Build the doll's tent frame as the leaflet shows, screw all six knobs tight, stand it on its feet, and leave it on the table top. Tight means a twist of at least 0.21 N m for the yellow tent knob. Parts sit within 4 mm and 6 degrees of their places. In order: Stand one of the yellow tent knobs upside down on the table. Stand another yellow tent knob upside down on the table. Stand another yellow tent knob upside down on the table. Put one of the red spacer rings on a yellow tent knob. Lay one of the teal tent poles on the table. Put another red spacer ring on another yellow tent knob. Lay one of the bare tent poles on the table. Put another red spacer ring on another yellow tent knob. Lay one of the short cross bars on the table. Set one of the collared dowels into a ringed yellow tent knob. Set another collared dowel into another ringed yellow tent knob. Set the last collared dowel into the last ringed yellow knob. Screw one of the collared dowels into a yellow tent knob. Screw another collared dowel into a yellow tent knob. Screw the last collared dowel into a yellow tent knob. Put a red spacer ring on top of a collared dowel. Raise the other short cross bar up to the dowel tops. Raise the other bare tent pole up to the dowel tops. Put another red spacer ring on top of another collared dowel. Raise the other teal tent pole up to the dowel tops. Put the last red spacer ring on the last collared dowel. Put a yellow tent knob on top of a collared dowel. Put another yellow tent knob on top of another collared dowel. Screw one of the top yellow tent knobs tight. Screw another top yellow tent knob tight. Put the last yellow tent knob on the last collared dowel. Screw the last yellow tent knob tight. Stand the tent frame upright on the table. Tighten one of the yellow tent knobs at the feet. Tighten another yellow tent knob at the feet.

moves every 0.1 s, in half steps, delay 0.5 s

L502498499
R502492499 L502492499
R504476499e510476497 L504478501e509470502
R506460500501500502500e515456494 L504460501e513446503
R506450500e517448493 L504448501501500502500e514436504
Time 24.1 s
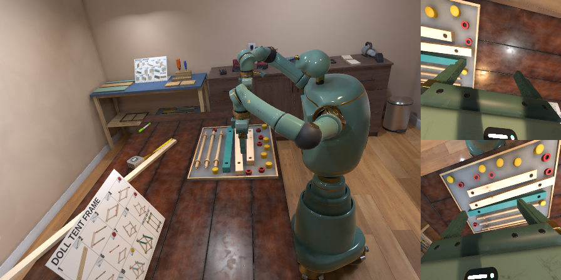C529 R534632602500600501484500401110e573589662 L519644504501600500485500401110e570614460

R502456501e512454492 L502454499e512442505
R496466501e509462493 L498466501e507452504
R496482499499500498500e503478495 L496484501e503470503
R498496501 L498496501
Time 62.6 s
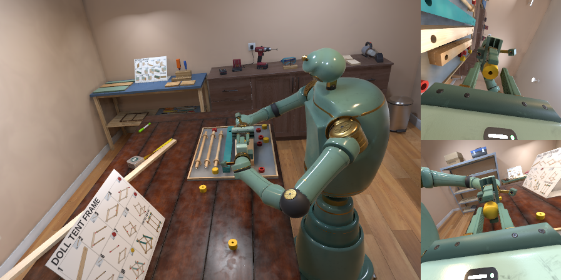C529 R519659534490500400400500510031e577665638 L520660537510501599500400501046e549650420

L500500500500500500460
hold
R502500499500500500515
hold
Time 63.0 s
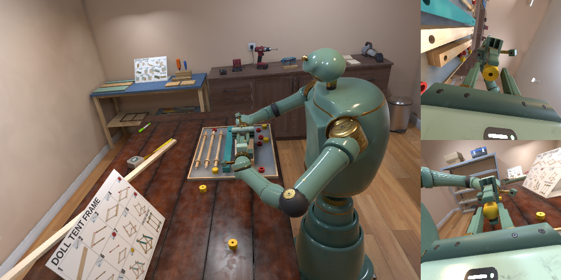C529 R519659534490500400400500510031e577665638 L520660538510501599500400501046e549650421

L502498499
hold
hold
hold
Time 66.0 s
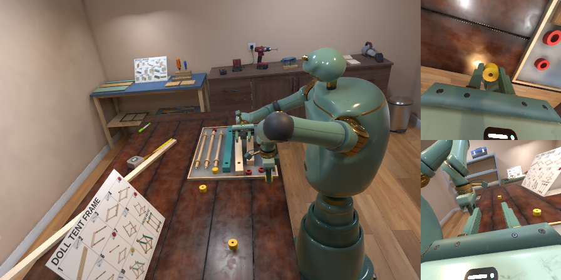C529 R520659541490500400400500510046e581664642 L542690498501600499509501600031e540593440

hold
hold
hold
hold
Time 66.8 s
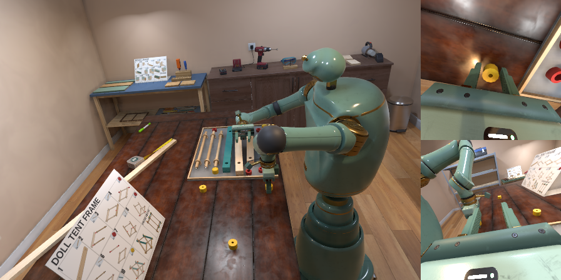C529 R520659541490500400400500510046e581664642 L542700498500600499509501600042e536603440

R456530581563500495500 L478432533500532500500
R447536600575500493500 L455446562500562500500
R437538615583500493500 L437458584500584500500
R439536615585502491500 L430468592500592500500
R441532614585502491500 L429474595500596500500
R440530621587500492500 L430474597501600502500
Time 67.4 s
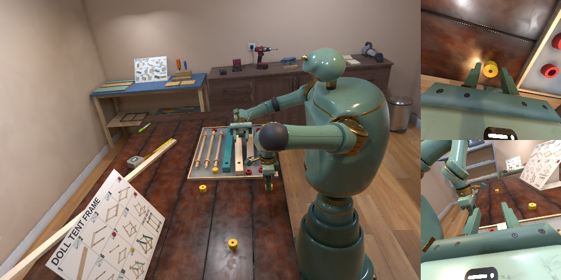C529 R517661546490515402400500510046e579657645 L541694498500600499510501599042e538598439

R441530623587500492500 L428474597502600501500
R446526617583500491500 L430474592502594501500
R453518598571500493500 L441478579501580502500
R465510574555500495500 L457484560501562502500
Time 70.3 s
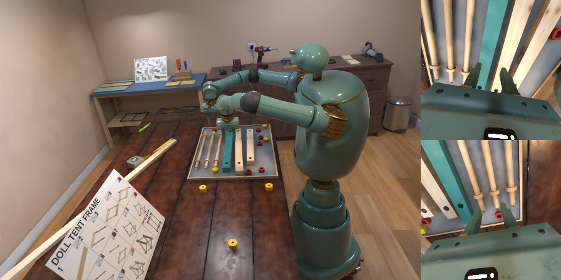C529 R483677639500600501400500509041e551616662 L503677576500600499600500490042e530599511

hold
hold
hold
hold
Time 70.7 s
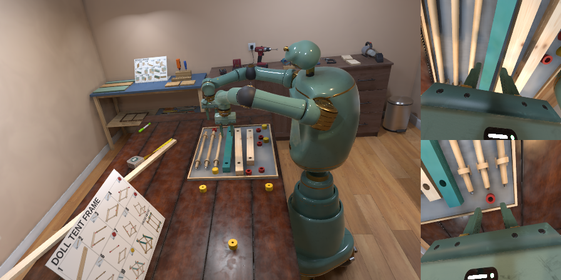C529 R481677655500600500400500509041e549616680 L501677592500600499600500490042e528599528

hold
R502522501 L502518501
R504544507 L504538507
R505556511 L505548509
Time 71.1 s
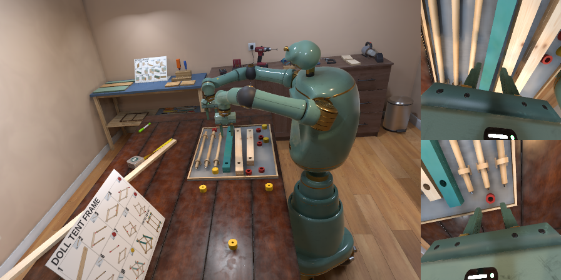C529 R481677654500600501400500509041e548616681 L501677591500600499600500490042e528599529

R505548509 L504542507
R504528505500502500500 L502526501
L502508499
hold
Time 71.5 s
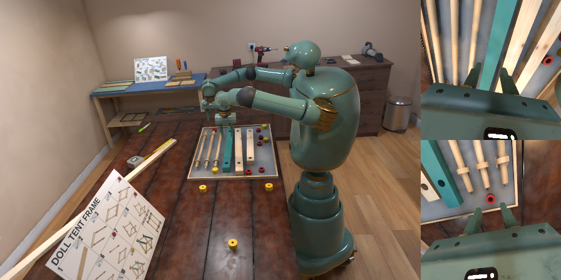C529 R481680655500600501400500509041e549617681 L501680592500600499600500490042e528600529

hold
hold
hold
hold
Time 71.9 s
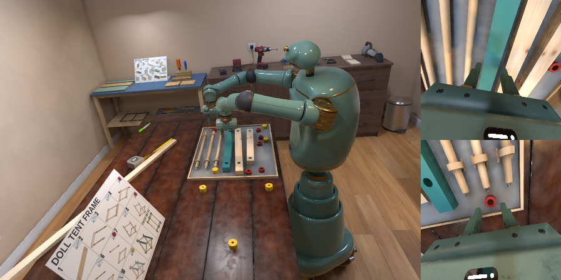C529 R482688656500600501401500510041e549622682 L502687593500600499600500490042e526605531

R501498502 L502498501
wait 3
R501514496
R500530494502498499500 L502502499
R501534496 L501514496
R499528498 L500526494
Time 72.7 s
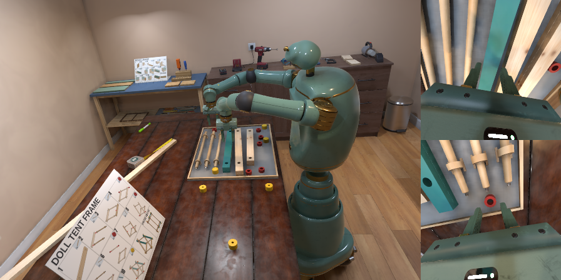C529 R482688657500600501401500510041e549622682 L502687593500600499600500490042e527605531

R499528498 L501530496
R500526500 L502528499
R502516499 L502516499500502500500
hold
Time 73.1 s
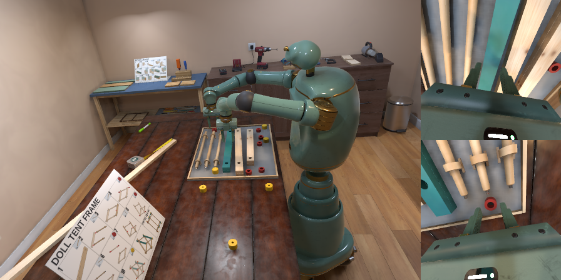C529 R482692656500600501400500509041e548624681 L502688593500600499600500490042e527605532

L502500499500500500500
hold
R500498500500500500460 L500500500500500500460
L500498500500500500460
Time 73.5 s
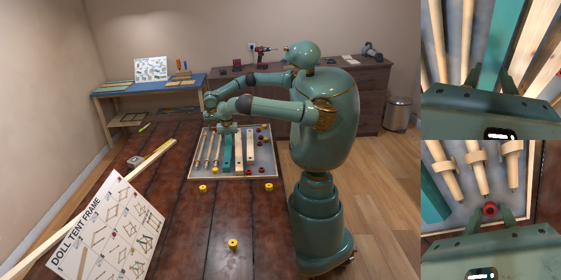C529 R482698656500600501400500509041e548628680 L502694592500600499600500490042e526609532

L502498499500500500460
L502498499500500500490
L502498499500500500490
L502498499500500500490
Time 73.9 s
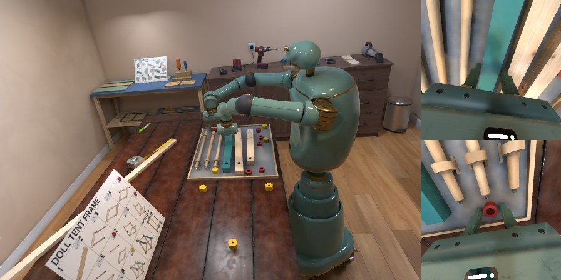C529 R482698656500600501400500509041e548628680 L502694592500600499599500490042e526609532

hold
hold
hold
R502500499
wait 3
R500466500 L500468500
R501430498 L501434498500498500500
R501400481500502500500 L506414492500492500500
R501390460500506500500 L512414484500480500500
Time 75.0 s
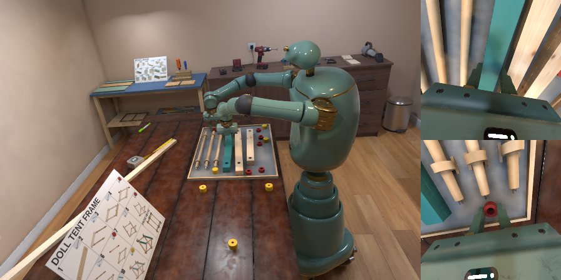C529 R482699656500600501400500509027e548628680 L502694592500600499599500489037e526609532

R497392437500508500500 L513442473500458500500
R496398418499510498500 L518474468499440498500
R493406410499510498500 L523494462499430498500
R494414404500510500500 L525500458500428500500
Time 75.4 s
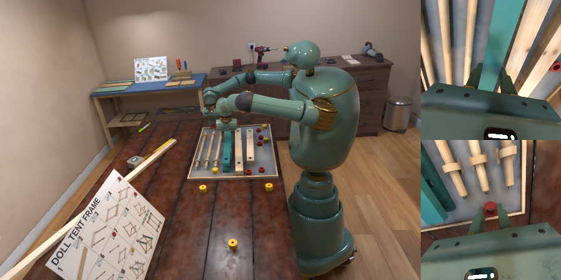C529 R481689655500600501400500510027e548624681 L502685592500600499600500491037e526605531

R495442393500510500500 L525500458498428501500
R494474381500510500500 L525500458498428499500
R492512377500508500500 L524500458499428498500
R492540384501506502500 L524500458500428500500
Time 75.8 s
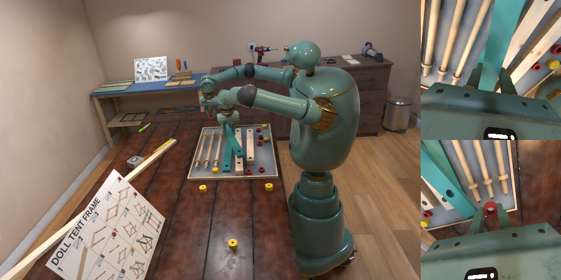C529 R480667641500600501401500516027e546612675 L505675587500600499597500526037e528596524

R494546404501504502500 L526500459500428500500e509486464
R496536428 L526500459500430500500e511484464
R500520463498502501500 L526498459499430498500
R501508487 L526498459499428498500
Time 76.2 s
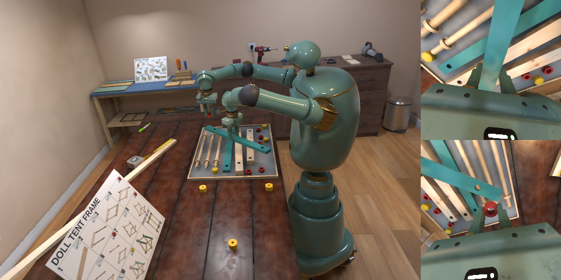C529 R479658614501600502403500524027e538606654 L511676577500600499565501576037e529593513

L524500460498426501500
L524500460498428501500
L525500458499428498500
L527500457499428498500
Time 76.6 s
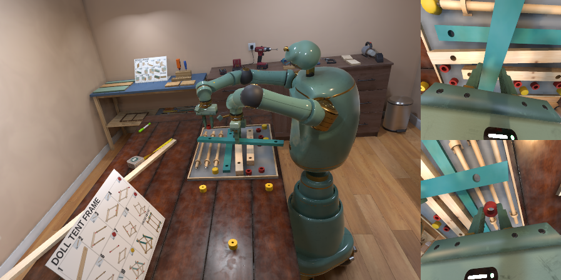C529 R478665599500600502403500526027e536610642 L516676569500600499523501597037e530591507

L526500459499428498500
L524500460500428500500
L523500464500436500500e517492466
L520500469500446500500e516492475
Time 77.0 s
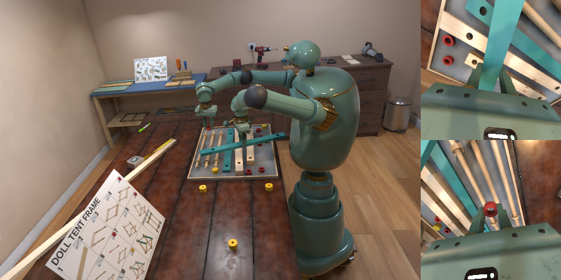C529 R478666598500600501404500527027e535611641 L521676560499600499470501595037e533589499

L512498482498468499500e507498488
hold
L500498500500500500500
hold
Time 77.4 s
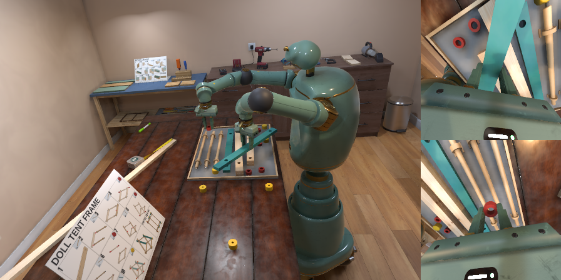C529 R478666598500600501404500526027e535611641 L526677552500600499425501566037e536589490

hold
hold
B500504500
B500511500
